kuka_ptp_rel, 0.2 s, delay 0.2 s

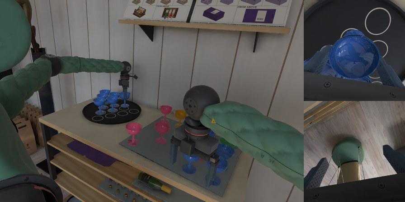R joints 96 59 -79 141 -76 98 -97, 483 -203 235, 0 0 -100, 0 -100 0, 110. L joints 102 53 -112 60 103 -83 -28, 924 649 120, -1 -1 -100, -54 -84 1, 88. Torso joints 644. Base. Camera 81 -407 611, 68 63 -37, 69 -72 6

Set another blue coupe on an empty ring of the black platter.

R: PTP_REL {A1 -0.01, A2 -0.06, A3 -0.02, A4 -0.05, A5 -0.01, A6 0.01, A7 0.01}
L: PTP_REL {A1 -0.05, A2 -0.05, A3 0.00, A4 -0.12, A5 0.04, A6 0.01, A7 -0.07}
L: GRIP(84.5)
